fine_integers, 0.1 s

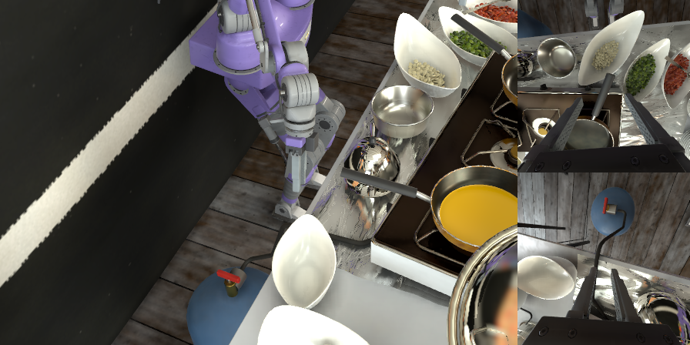R 331 -631 877, 4 -26 -96, -10 96 -26, 26. L 545 -46 1083, 0 0 -100, 0 100 0, 80. Camera 847 -1561 2022, -39 58 -72, 88 46 -11
33072,-63063,87655,-1627,30820,-4122,2637,54480,-4585,108349,11,-31416,-7,8000

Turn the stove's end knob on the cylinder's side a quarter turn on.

37850,-60669,89842,-928,30695,-4686,2637,54486,-4605,108346,12,-31416,0,8000
